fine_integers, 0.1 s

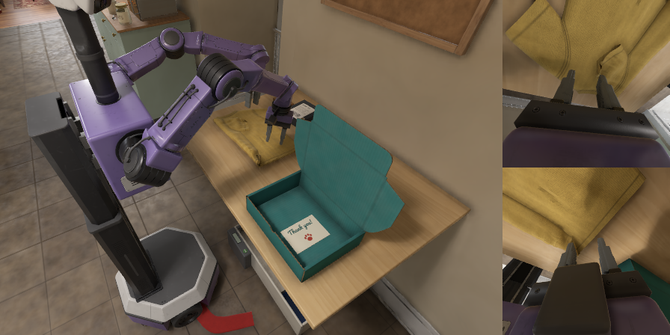R 549 -154 90, -13 0 -99, 70 -71 -9, 43. L 610 112 89, -15 1 -99, -96 -25 14, 42. Base. Camera 18 -839 795, 37 60 -71, 85 -53 0
54912,-15362,8968,-28514,-11812,1928,4259,60959,11199,8878,24135,-18682,-1834,4191,0,0,0

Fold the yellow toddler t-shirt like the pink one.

56096,-15475,10179,-28837,-11942,814,4259,61694,11206,10181,24483,-18950,-870,4192,9,0,-1
